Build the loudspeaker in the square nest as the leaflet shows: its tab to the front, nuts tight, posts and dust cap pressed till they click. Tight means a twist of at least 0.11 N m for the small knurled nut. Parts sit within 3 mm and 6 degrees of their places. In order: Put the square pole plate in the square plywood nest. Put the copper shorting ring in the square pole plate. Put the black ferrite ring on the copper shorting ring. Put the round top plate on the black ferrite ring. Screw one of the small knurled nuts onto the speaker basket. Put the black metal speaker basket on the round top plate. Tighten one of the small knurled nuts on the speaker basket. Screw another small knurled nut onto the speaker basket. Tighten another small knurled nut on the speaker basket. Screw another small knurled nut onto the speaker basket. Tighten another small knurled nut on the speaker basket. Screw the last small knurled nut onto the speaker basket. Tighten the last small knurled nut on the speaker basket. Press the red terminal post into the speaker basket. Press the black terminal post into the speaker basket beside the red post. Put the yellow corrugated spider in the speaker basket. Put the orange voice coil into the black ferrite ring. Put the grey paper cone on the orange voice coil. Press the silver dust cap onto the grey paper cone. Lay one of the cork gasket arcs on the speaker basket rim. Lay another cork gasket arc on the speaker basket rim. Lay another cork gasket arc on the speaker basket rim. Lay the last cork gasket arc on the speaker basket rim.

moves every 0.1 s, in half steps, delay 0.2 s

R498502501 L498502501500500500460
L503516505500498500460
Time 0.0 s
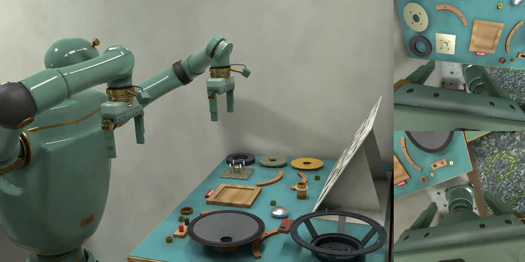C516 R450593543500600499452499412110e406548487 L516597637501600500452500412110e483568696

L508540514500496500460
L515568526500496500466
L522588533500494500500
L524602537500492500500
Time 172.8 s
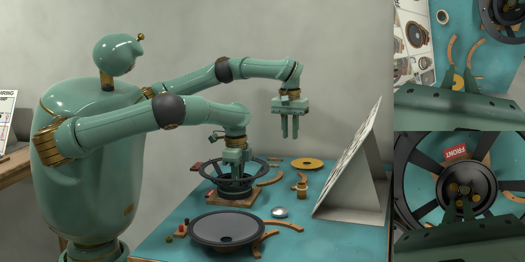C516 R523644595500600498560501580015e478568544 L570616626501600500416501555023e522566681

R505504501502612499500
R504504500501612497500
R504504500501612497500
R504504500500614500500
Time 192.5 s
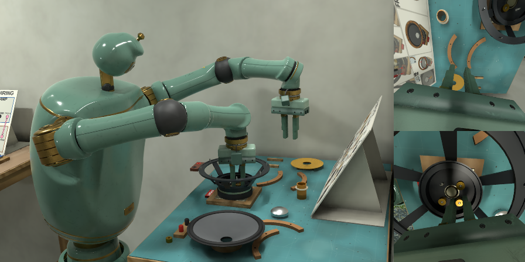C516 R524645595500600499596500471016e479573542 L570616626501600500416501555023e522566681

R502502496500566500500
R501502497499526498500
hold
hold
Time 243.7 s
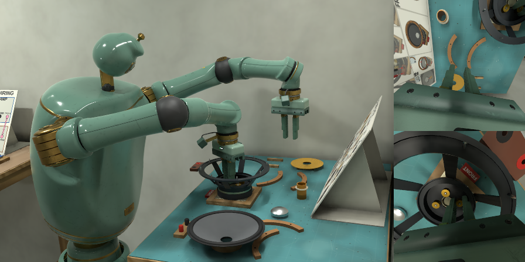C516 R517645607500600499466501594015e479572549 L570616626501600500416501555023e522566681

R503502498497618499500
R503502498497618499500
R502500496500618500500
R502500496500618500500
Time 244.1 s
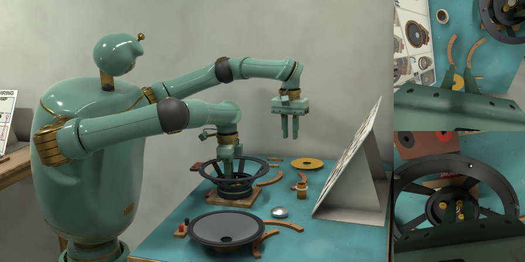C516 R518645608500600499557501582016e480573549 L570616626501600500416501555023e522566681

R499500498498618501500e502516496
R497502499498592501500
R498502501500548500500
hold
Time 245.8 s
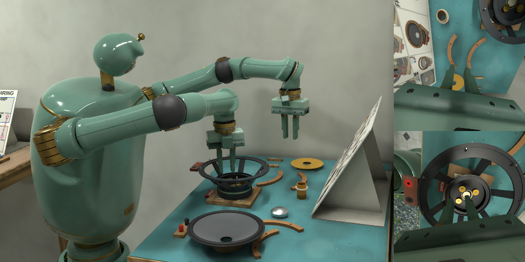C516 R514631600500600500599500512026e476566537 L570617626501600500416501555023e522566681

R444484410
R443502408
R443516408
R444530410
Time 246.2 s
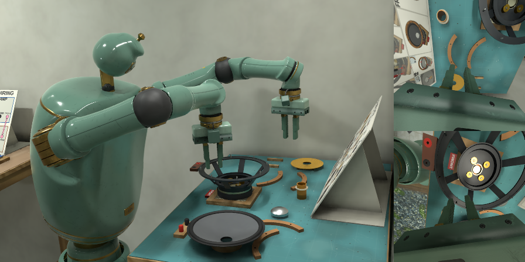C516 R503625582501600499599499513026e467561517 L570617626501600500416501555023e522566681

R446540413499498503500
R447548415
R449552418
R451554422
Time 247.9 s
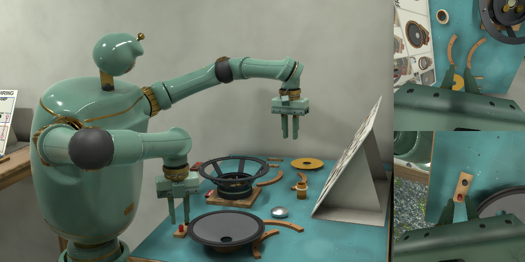C516 R480649546500600500599500515026e443574487 L570616626501600500416501555023e522566681

R499512498
hold
R498504501
R498502501500500500474
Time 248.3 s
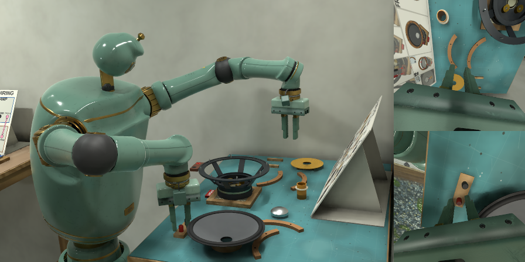C516 R480652545500600500599500515026e443576487 L570616626501600500416501555023e522566681

hold
hold
hold
hold
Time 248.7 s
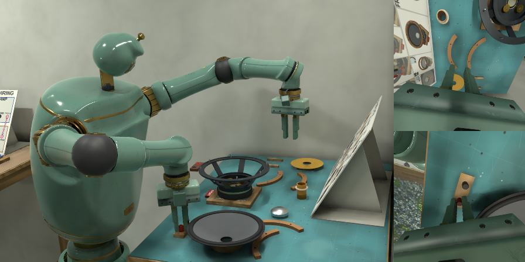C516 R480652545500600500599500515012e443576487 L570616626501600500416501555023e522566681

hold
R498476501
R498448501
R498420501
R497404502
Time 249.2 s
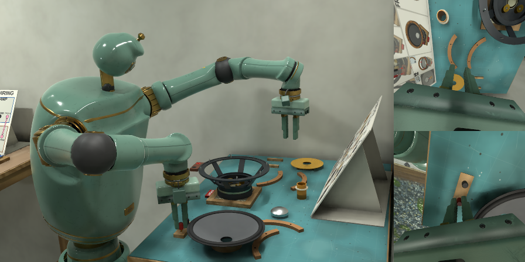C516 R480647545500600500599500515012e442573487 L570617626501600500416501555023e522566681

R499394505
R499400514e491444517
R506434550e527456533
R514472587e565472555
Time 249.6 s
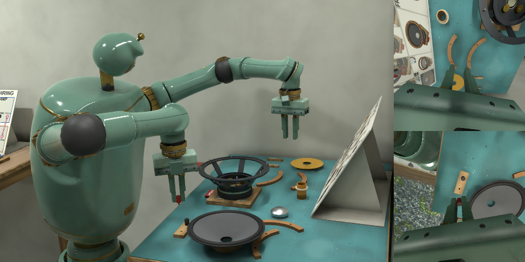C516 R480624548501600500599499514012e438562488 L570616626501600500416501555023e522566681

R520492609e584480571
R520498612e582490575
R519498610
R520500612
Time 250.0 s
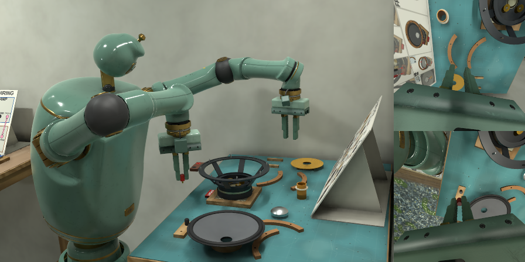C516 R484622566500600499599500515012e454557502 L570616626501600500416501555023e522566681

R520500612
R520500612
R520500612
R519502610
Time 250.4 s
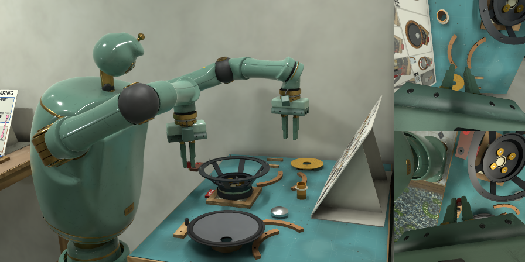C516 R489621592500600499599500515012e467557522 L570617626501600500416501555023e522566681

R517510606
R516516598
R513522576
R509524550
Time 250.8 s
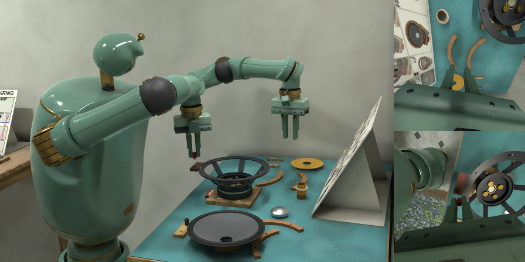C516 R493623613500600499599500515012e474558542 L570616626501600500416501555023e522566681

R505518525
R502508508
hold
hold
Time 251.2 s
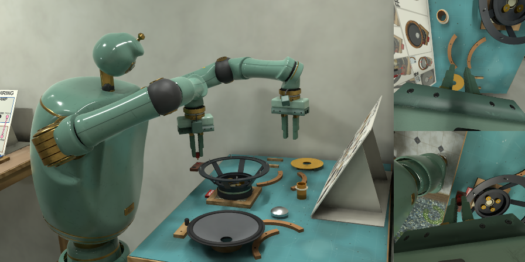C516 R494625618501600500599499515012e476561549 L570616626501600500416501555023e522566681

R498502501
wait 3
R499510498
R499520498
R499522498
R499518498
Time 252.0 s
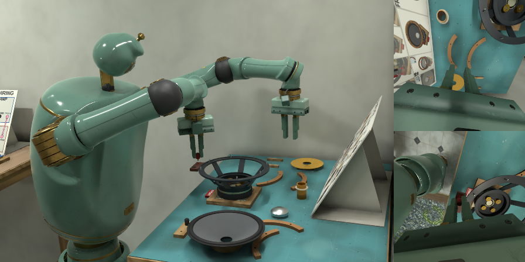C516 R494628617501600499599499515012e476562549 L570616626501600500416501555023e522566681

R497514499
R498514501
hold
hold
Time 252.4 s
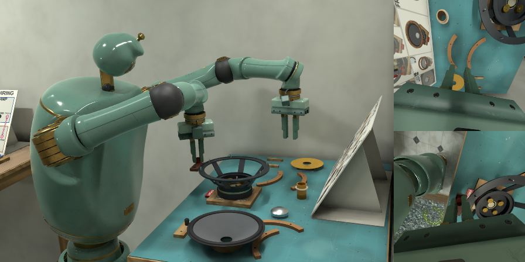C516 R494630617501600499599499515012e477563548 L570616626501600500416501555023e522566681

hold
R498502501
R498498501
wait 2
R498498501501500497514
R498498501501500497512
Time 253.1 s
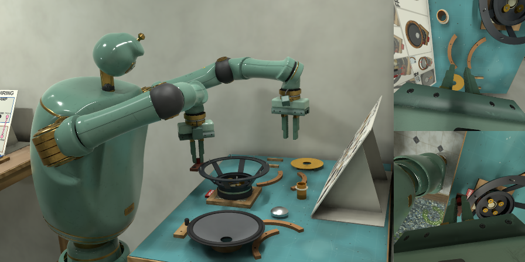C516 R494630617501600499599499515012e477563549 L570617626501600500416501555023e522566681

R498498501500500500500
hold
R500498500
R498480497
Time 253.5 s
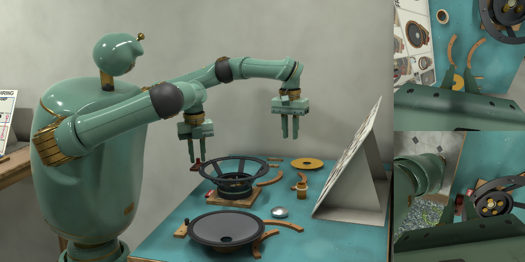C516 R494630617501600500599499515024e477563549 L570616626501600500416501555023e522566681

R496460489
R491464457500500500505
R487480424
R487496403
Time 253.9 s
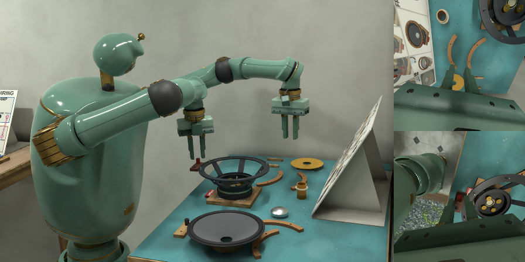C516 R493624615501600500599499515024e475559544 L570616626501600500416501555023e522566681

R485506395
R483512396498500501505
R483516396498500501505
R484532402
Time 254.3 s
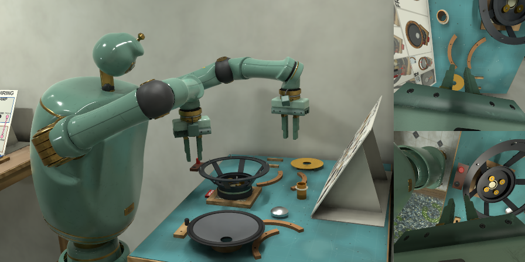C516 R490624593501600500599499515029e469559524 L570617626501600500416501555023e522566681

R485550409
R487560412
R489560414
R486556418498500501503
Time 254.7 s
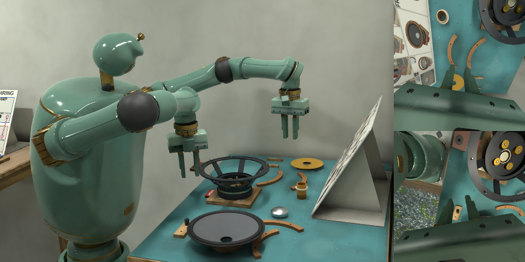C516 R487631576501600500599499515029e461564507 L570616626501600500416501555023e522566681

R486552422
R489542439500500500494
R493530457
R497516479
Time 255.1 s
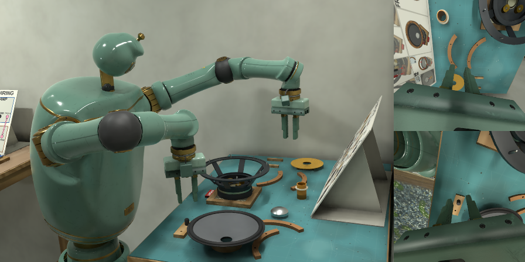C516 R484642559500600500599500515032e452570495 L570616626501600500416501555023e522566681

hold
R497502499
hold
hold
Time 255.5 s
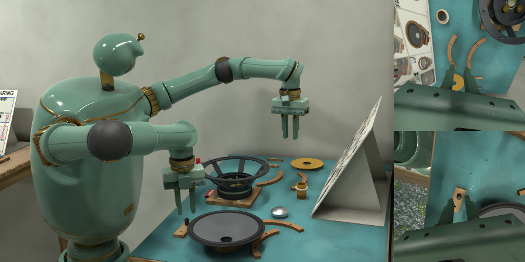C516 R484645555500600500599500515026e451571494 L570616626501600500416501555023e522566681

hold
R498516501
R498530501e508508505
R500536500e510514506
R500528500500500500500
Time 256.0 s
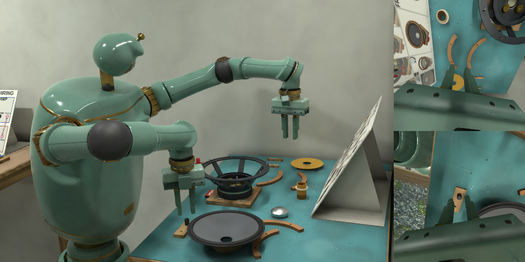C516 R484648555500600500599500515026e451572494 L570616626501600500416501555023e522566681

R498522501
R500512500
hold
hold
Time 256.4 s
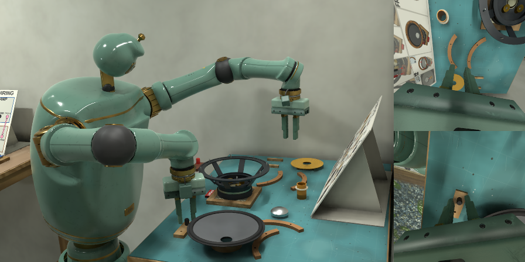C516 R484652555500600500599500515026e452574494 L570616626501600500416501555023e522566681

R498502501500500500474
hold
hold
hold
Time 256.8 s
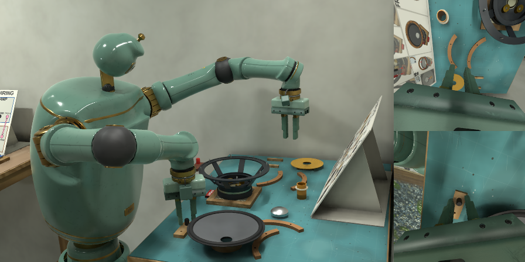C516 R484652555500600500599500515012e452575494 L570616626501600500416501555023e522566681

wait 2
R498474501
R498444501
R498414501
R498400501
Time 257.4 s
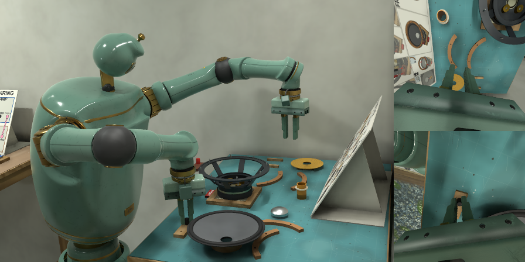C516 R484649555500600500599500515012e451571494 L570617626501600500416501555023e522566681

R499394510
R499402526
R504440562e531458549
R510476596e560472569
